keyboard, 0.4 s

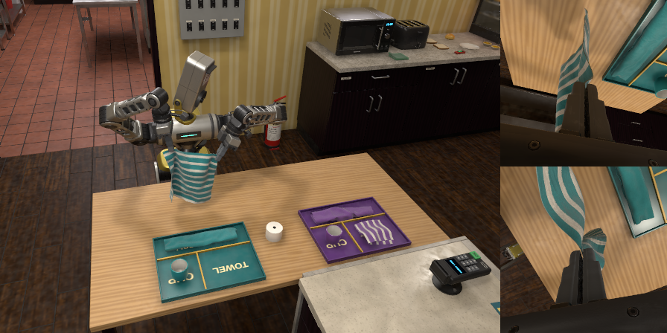R -270 829 1257, 15 99 -2, 9 -3 -100, 2. L -93 901 1307, -46 87 -18, 36 0 -93, 2. Base. Camera 1178, 2 58 81, 100 -4 0

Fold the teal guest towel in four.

R> d8 f25 s5 i1 q8 j2 L> d24 r24 w4 i4 e2 l13
